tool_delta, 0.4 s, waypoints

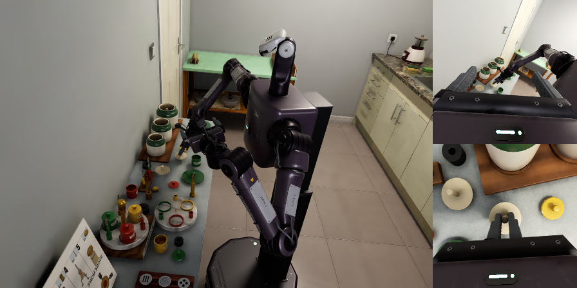R -131 1012 1441, -39 92 8, 19 0 98, 13. L -24 552 947, -30 10 95, 90 -28 32, 110. Base. Camera 1832, 4 55 84, 100 -7 0

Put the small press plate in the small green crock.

R567506439502500495494 L500501500500500500500 B500500500
